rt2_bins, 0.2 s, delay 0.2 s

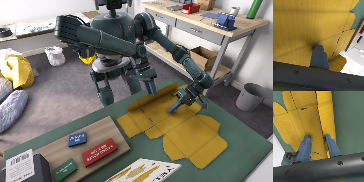R 466 -27 78, 53 4 -85, -85 -3 -53, 36. L 571 17 16, -16 -68 -71, -7 -71 70, 0. Base. Camera 890 -380 580, -63 39 -67, 54 84 -1

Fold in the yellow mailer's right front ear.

0 110 101 121 120 132 160 254 128 128 128 128 128 128 255 128 128 128
